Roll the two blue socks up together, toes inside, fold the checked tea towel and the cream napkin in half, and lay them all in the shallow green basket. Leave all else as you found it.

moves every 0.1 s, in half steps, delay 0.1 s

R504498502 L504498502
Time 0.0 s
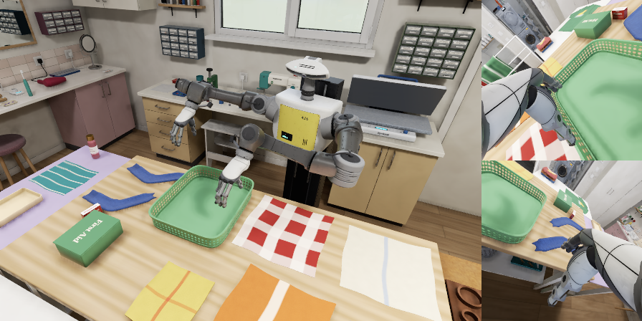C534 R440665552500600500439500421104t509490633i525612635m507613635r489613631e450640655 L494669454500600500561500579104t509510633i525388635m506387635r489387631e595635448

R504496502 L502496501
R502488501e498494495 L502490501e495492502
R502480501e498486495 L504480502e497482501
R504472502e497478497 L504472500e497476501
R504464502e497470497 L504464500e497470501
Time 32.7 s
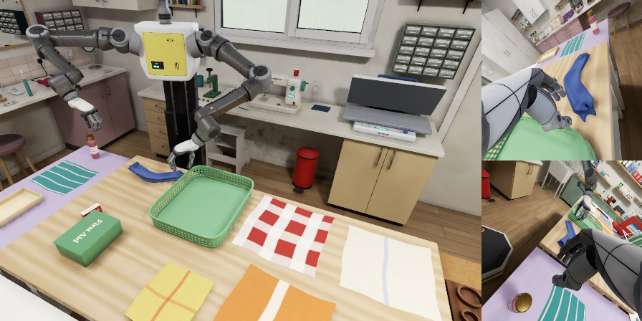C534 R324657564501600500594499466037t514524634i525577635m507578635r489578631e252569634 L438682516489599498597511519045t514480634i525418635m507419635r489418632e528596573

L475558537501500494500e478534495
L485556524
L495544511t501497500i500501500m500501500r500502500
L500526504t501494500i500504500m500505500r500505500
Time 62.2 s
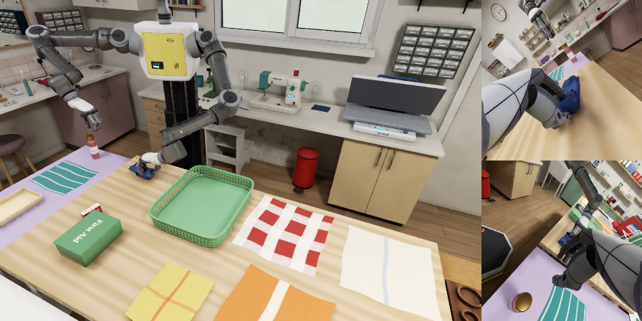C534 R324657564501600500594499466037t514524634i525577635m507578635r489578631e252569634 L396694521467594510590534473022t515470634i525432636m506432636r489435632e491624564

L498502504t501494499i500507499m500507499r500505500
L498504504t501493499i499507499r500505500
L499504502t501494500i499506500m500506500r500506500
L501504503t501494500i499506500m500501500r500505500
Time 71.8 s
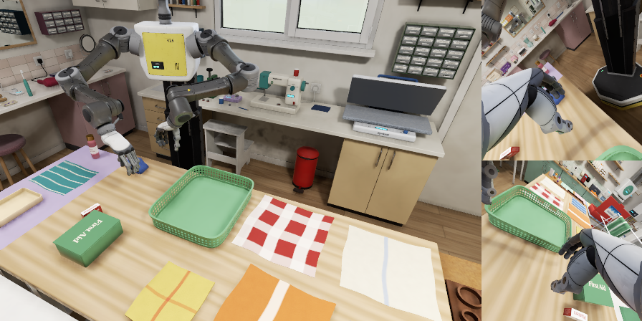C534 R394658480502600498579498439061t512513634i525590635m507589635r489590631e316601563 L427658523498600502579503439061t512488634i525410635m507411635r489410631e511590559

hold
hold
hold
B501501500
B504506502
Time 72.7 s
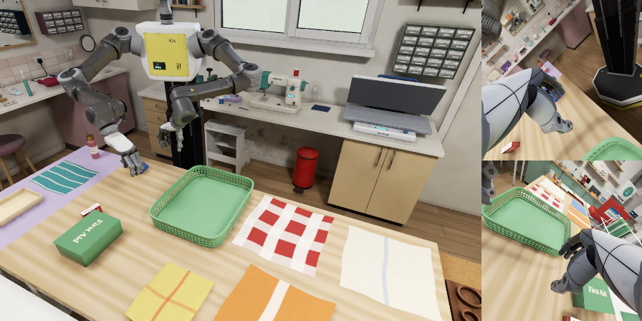C534 R400658477502600498580497440061t512513634i525590635m507589635r489590631e322601558 L432658520499600501580502439061t512488634i525410635m507411635r489410631e517590555

B526540511
B529546513
B531550514
B534553514
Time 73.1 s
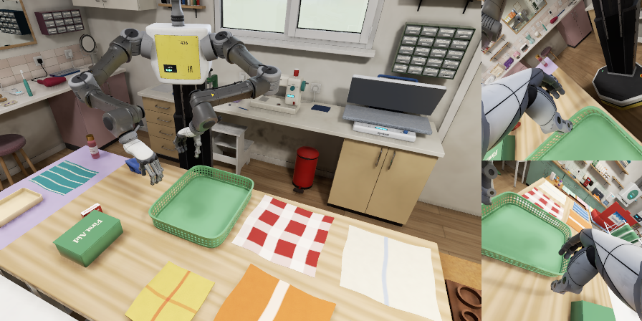C534 R427658462502600498582497443061t512513634i525590635m507589635r489590631e349601539 L458658506498600501582502443061t512488634i525410635m507411635r489410631e543590544

B536556515
B537559516
B537560516
B537559516
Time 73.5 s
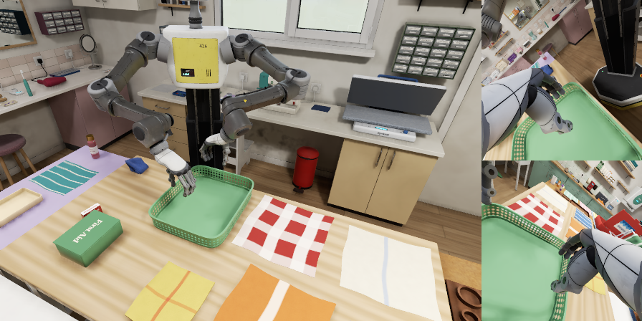C534 R461658446502600498585497447061t512513634i525590635m507589635r489590631e379601519 L489658491498600501584502446061t512488634i525410635m507411635r489410631e573590533

B537558516
B536556515
B534553515
B531549514
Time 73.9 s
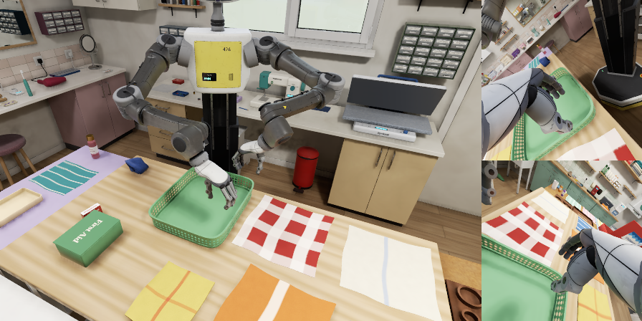C534 R491658433502600498587498451061t512513634i525590635m507589635r489590631e402601504 L518658479498600501587503450061t512488634i525410635m507411635r489410631e596590526

B528545512
B526540511
B522534509
B517528507
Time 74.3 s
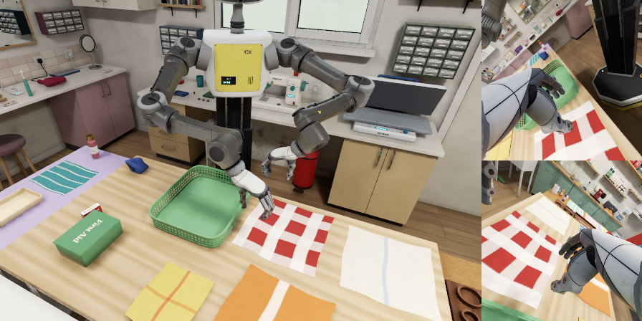C534 R522658421502600498589498454061t512513634i525590635m507589635r489590631e432601488 L547658469498600501589503454061t512488634i525410635m507411635r489410631e625590518

B513521506
B509513504
R496496505 B504506502
hold
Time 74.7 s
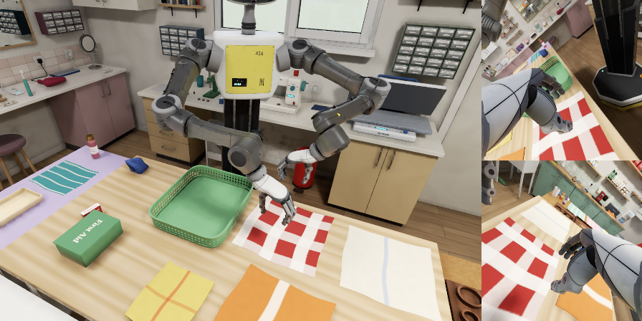C534 R533658417502600499590498456061t512513634i525590635m507589635r489590631e439601484 L557658465498600501589503455061t512488634i525410635m507411635r489410631e632590517

hold
hold
hold
hold
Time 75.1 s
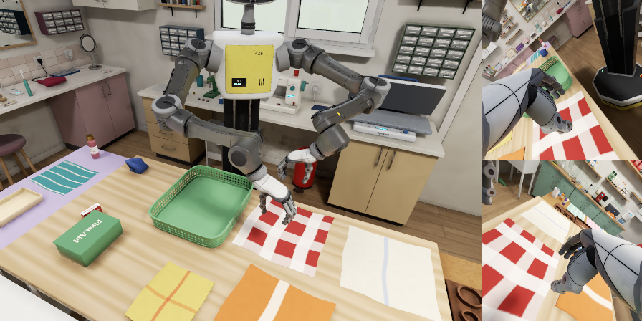C534 R533658418502600498590497456061t512513634i525590635m507589635r489590631e440601484 L557658466498600501589502455061t512488634i525410635m507411635r489410631e632590517

hold
hold
hold
R498528499 L501528498
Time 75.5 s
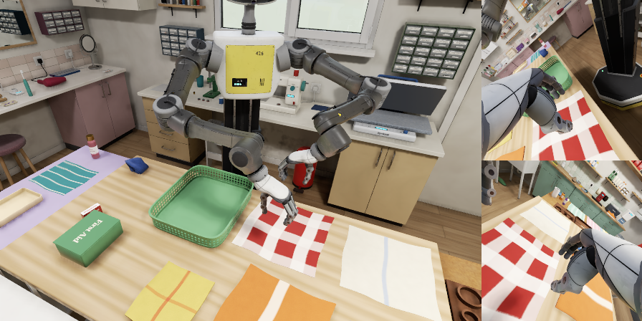C534 R533658417502600499590498456061t512513634i525590635m507589635r489590631e441601484 L557658465498600501589503455061t512488634i525410635m507411635r489410631e632590517

R501560494500502500500 L505560494500502500500
R500580489500504500500 L507580490
R501586487 L508586488500502500500
R500588489498502499500 L507588490498502499500e465546491
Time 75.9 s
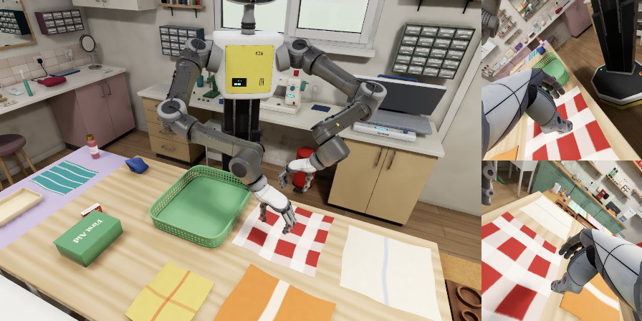C534 R533669416502600499589498455061t512513634i525590635m507589635r489590631e445606485 L558669464498600502589503454061t512488634i525410635m507411635r489410631e629597516

R499586493498504499500 L506586492498502499500e461542489
R497574497 L504574495
R498564499 L502562496
R498552499 L501550498
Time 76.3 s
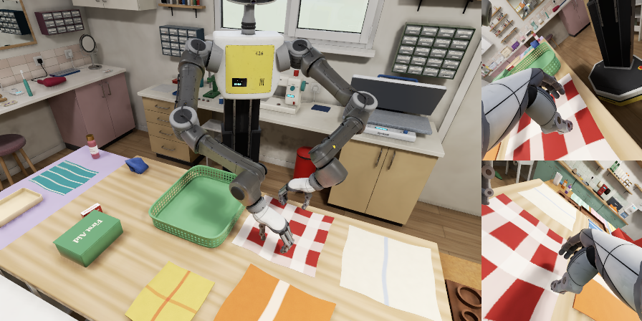C534 R534690413503600499588497453061t512513634i525590635m507589635r489590631e456616489 L560690461498600502588503453061t512488634i525410635m507411635r489410631e621608515

R499540502 L499540502
R498520504 L497522503
R495510506
hold
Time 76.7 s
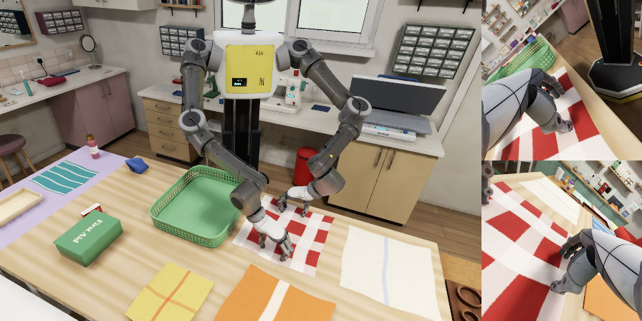C534 R534696413502600498588497453061t512512634i525590635m507589635r489590631e461617490 L560696461498600501588502453062t512489634i525410635m507411635r489410631e619611515

Lt500498500
Rt501504500i500498500m500498500r500498500 Lt501497500i500502500m500502500r500502500
Rt501507500i500495500m500495500r500495500 Lt501494500i500505500m500505500r500505500
Ri500495500
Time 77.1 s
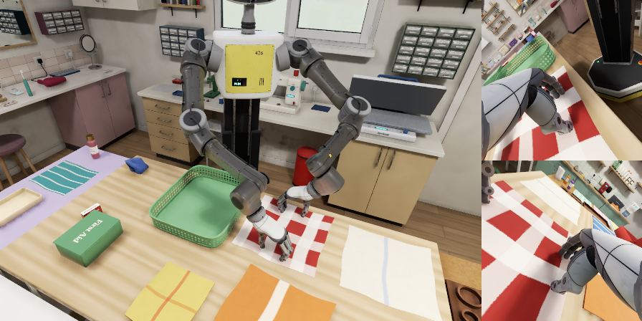C534 R534696413501600498588498453061t512513634i525589635m507589635r489590631e461617490 L560696461499600500588501453062t512489634i525410635m507411635r489410631e619611515

Rt501505500i500495500m500495500r500495500 Li500505500m500505500r500505500
Rt500501500i500495500m500495500r500495500 Li500505500m500505500r500505500
Ri500495500m500495500r500495500 Lm500505500r500505500
Ri500495500m500495500r500495500 Lt500499500i500505500m500505500r500505500
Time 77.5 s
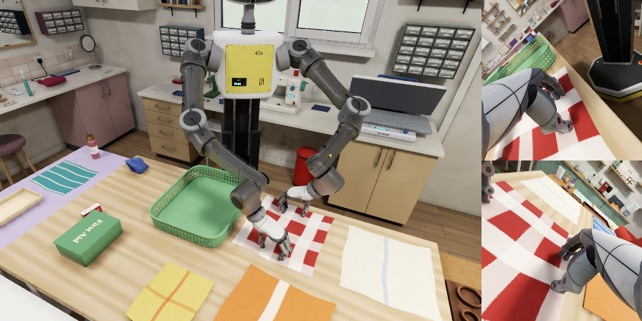C534 R534696413501600498588498453053t512513634i525582635m507583635r489583631e461617490 L560696461498600500588502453055t512488634i525416635m507417635r489417632e619611515

Rt500501500i500496500m500495500r500495500 Lm500505500r500505500
Ri500496500m500495500r500495500 Li500504500m500505500r500505500
Ri500496500m500495500r500495500 Li500504500m500505500r500505500
Ri500496500m500495500r500495500 Li500504500m500505500r500505500
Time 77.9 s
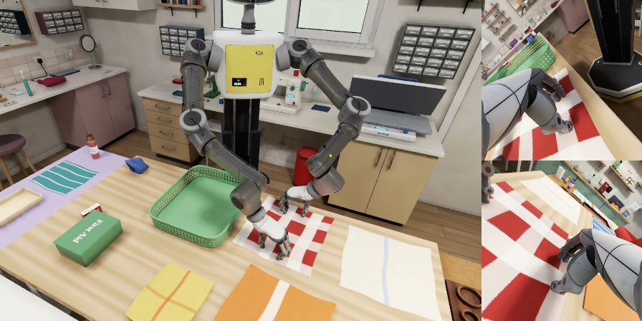C534 R534696413501600498588498453049t512512634i525577635m507578635r489577631e461617490 L560696461498600501588502453052t512489634i525419635m507422635r489423631e619611515

Ri500496500m500495500r500495500 Li500504500m500505500r500505500
Ri500496500m500495500r500495500 Li500504500m500505500r500505500
Ri500496500m500495500r500495500 Li500504500m500505500r500505500
Ri500496500m500495500r500495500 Li500504500m500505500r500505500
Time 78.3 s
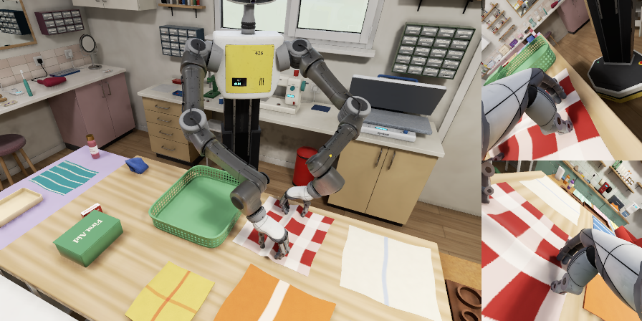C534 R534696413501600498588498453044t512512634i525572635m507572635r489571632e461617490 L559696461498600501588502453047t512489634i525424635m507427635r489429632e619611515

Ri500496500m500495500r500494500 Li500504500m500505500r500506500
Ri500496500m500495500r500494500 Li500504500m500505500r500506500
Ri500496500m500495500r500494500 Lm500505500r500506500
Ri500496500m500495500r500494500 Li500503500m500505500r500506500
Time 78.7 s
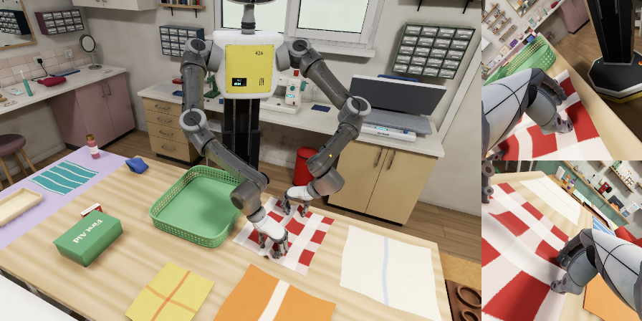C534 R534696413502600498588498453038t512512634i525567635m507566635r489564632e461617490 L559696461498600501588502453042t512489634i525428635m507432635r489436632e619611515

Ri500496500m500495500r500494500 Li500503500m500505500r500506500
Ri500496500m500495500r500494500 Li500503500m500505500r500506500
Ri500496500m500495500r500494500 Li500503500m500505500r500506500
Ri500496500m500495500r500495500 Li500503501m500505500r500505500
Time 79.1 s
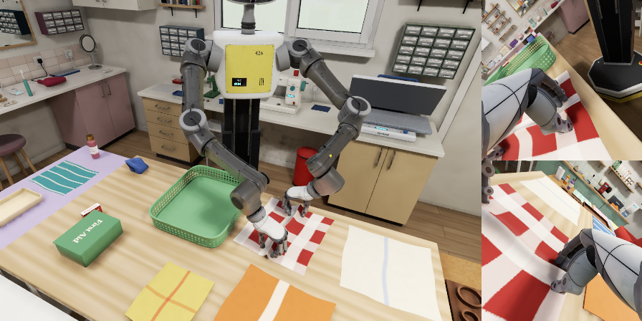C534 R534696413502600498588498453033t512512634i525562635m507561635r489557632e461617490 L559696461498600501588502453037t512489634i524433635m507437635r489444632e619611515

Ri500496500m500495500 Lm500505500
Ri500496500m500495500 Li501503500m500505500
Ri500496500m500495500 L504508502i501504500m500505500
Ri500496500 Li500504500m500505500
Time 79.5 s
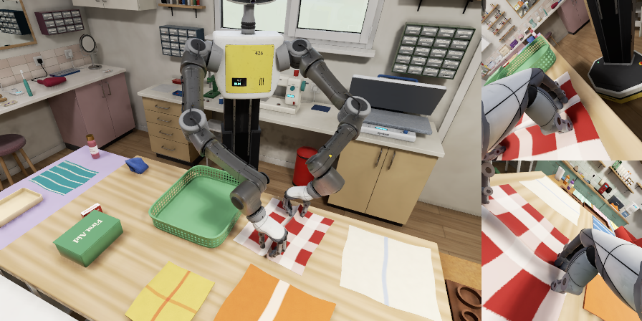C534 R534696413502600498588498453027t512513634i525557635m507555635r489552632e461617490 L559696461498600501588503453033t512489634i524437635m507442635r489448632e619611515

Ri500496499 Li500503500m500505500
Rt502522498i499494497m499497498 Li500503500m500499500
Rt504536493i497488494m499493496 Li500503500
Rt505546487i496484492m499490494
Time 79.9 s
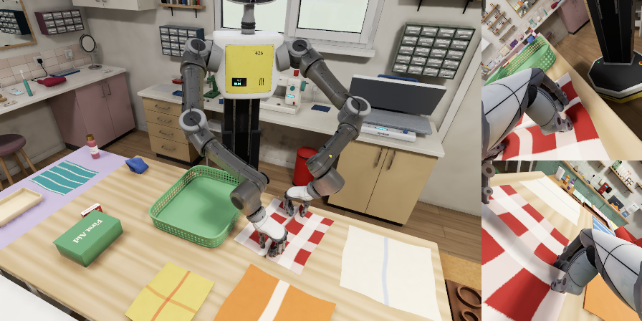C534 R534696413501600498588498453014t513519634i524549633m506550634r489552632e461617490 L559696461498600501588502453026t512488634i525443635m507447635r489448632e619611515

Rt503534488i496486493m499492496 Li500503500
Rt503532488i496485492 Li500503500
Rt503532488 Li500503500
Rt503533487 Li500503499
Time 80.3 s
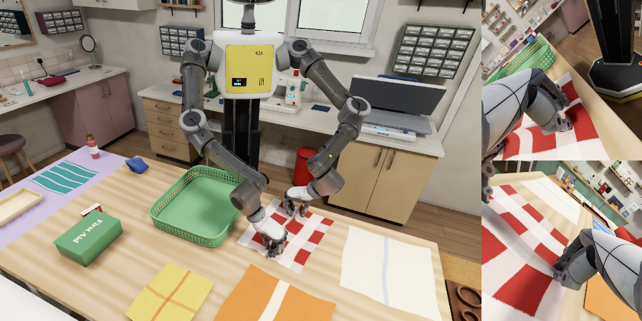C534 R534696413502600498588497453000t516531633i523546633m507548634r489552632e461617490 L559696461498600501588502453026t512487634i525446635m507445635r489448632e619611515

Rt504533487 Lt502477498i499505498m499503499
Rt504533487 Lt504464494i497511495m499507497
Rt504533487i496485492 Lt505454487i496516492m499510495
Rt504533487 Lt504465488i496515493m499510496
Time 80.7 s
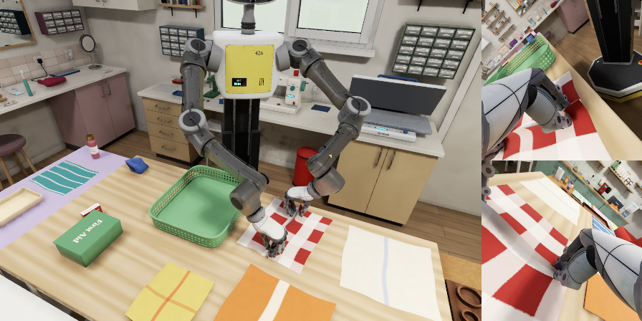C534 R534696413502600498588497453000t516532633i523547633m508549634r489552632e460617490 L560696461498600501588502453006t515473633i523452633m506448634r489448632e619611515

Rt504533487 Lt503469488i496515492m499511496
Rt504534486 Lt503469488
Rt504534486 Lt503467487
Rt504534486 Lt504467487
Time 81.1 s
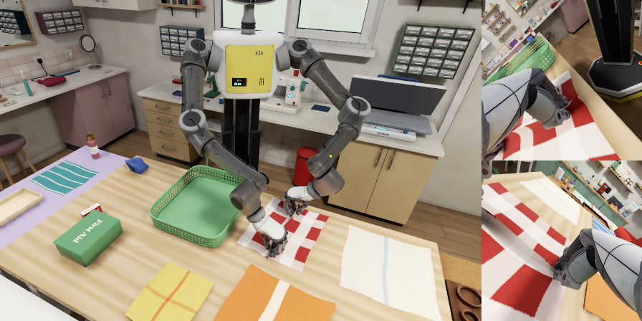C534 R534696413502600498588497453000t516532633i523546633m508549634r489552632e460617490 L560696461498600501588502453000t516467633i524453633m507451634r489449632e619611515

Rt504534486 Lt504467487i495515492
Rt504534486 Lt504467486
Rt504534486 Lt504467486
R496506505t504534486 Lt504466486
Rt504534486 Lt504466486
Rt504534486 Lt504466486
Rt504534486 L500504504t504466486
Rt504534486 Lt504466486
Rt504534486 Lt504466486
Rt504534486 Lt504466486
Rt504534486 Lt504466486
Rt504534486 Lt504466486
Rt504534486 Lt504466486
Rt504534486 Lt504466486
Rt504534486 Lt504466486
Rt504534486 Lt504466486
Rt504534486 Lt504466486
Rt504534486 Lt504466486
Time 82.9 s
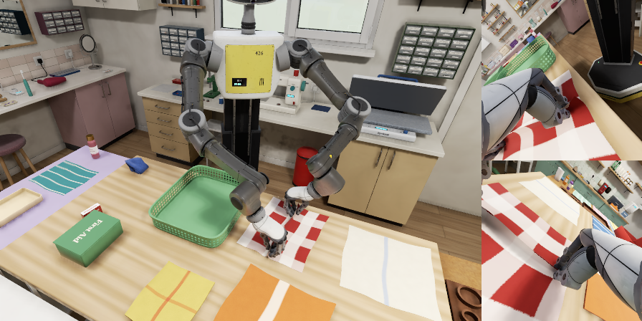C534 R534696413502600498588497453000t516532633i523546633m508549634r489552632e460617490 L560696461498600501588502453000t516467633i524452633m508451634r489449632e619611515

Rt504534486 Lt504466486
R496502505t504534486 L500500504t504466486
R496484505502500501500t504534486 L500482504501500498500t504466486
R498462505501500503500t504534486 L500462504499500497500t504466486
R498452504501500503500t504534487 L498452504497500497500t504466485
R498456505501500503500t504534486e495474487 L498456505t504466485e508472493
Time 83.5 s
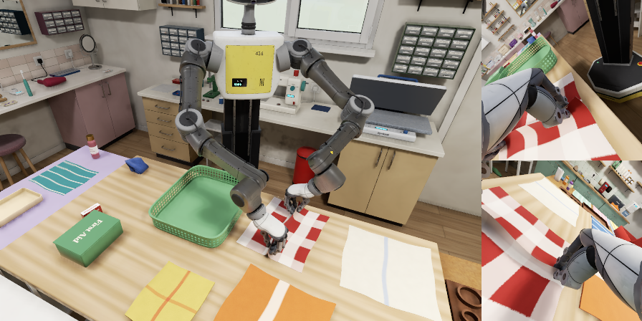C534 R534692412501600499588499453000t516532633i523547633m508549634r489552632e457616489 L560691461499600500588501453000t516466633i524452634m508450635r489449632e621609515

R499472506t504534486 L498474504t504466485
Rt504534486 L499492502t504466485
Rt504534486 Lt504466485
Rt504534486 Lt504466485
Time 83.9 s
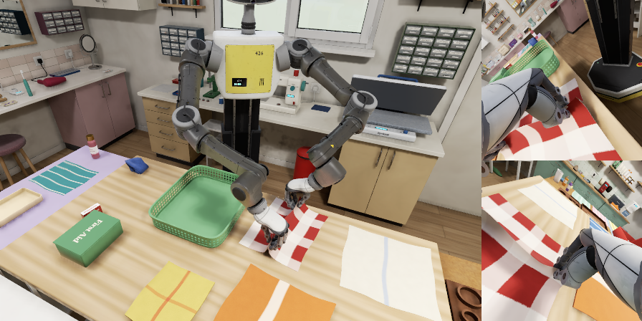C534 R534687413500600500588500453000t516533633i523548633m508549634r489552632e455613488 L560687461500600500588500453000t516466633i524452633m508450635r489449632e623605515

Rt504534486 Lt504466485
Rt504534486 Lt504466485
Rt504534486 Lt504466485
Rt504534486 Lt504466485
Rt504534486 Lt504466485
Rt504534486 Lt504466485
Rt504534486 Lt504466485
R498492504t504534486 L498494504t504466485
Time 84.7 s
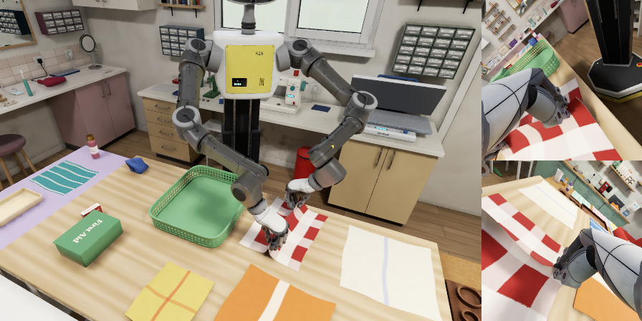C534 R534687413500600500588500453000t516533633i523548633m508549634r489552632e455613488 L560687461500600500588500453000t516466633i524452633m508450635r489449632e623605515

R496466505t504534486 L497466503t504466485
R492434507t504534485 L494432504t504466485
R487408509t504534485 L488410508t504466485
R481398513502500501500t504534485 L481400513500502500500t504466485e513450491
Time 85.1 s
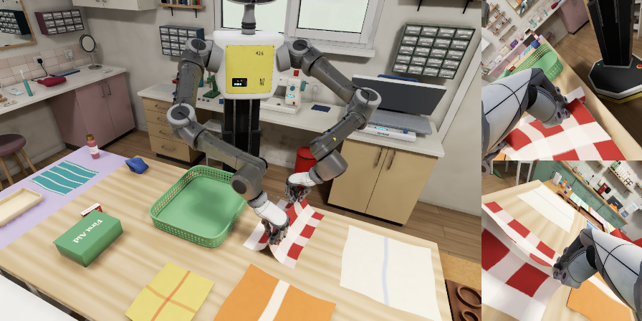C534 R533678413500600499588500453000t516533633i523548633m508549634r489552632e451610486 L559678461500600500588500453000t516466633i524452633m508450635r489449632e625601515

R476396515t504534486 L474396514t504466485e509446489
R468396516t504534486 L468398516t504466485e505450489
R455404521t504534486 L455406521t504466485
R443416525t504534485e433454503 L442418526503498499500t504466485
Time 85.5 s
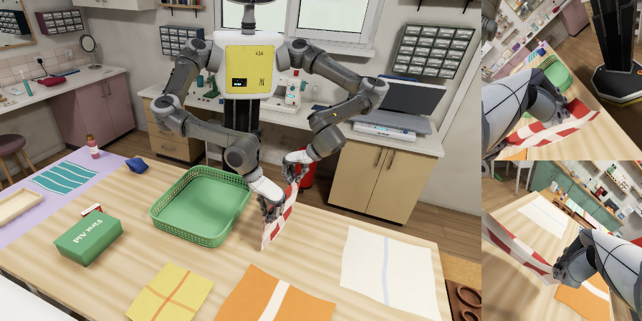C534 R527656416500600499588500453000t516533633i523548633m508549634r489552632e439600484 L553655464500600499588500452000t516466633i524452633m508450635r489449632e630590514

R428440529503496499500t504534485 L424440532503496499500t504466485
R413462531t504534486 L408462533500496500500t504466485
R406484532503496499500t504534486 L399484533500496500500t504466485e453500468
R405496530502494501500t504534486 L398496535502494501500t504466485e449504468
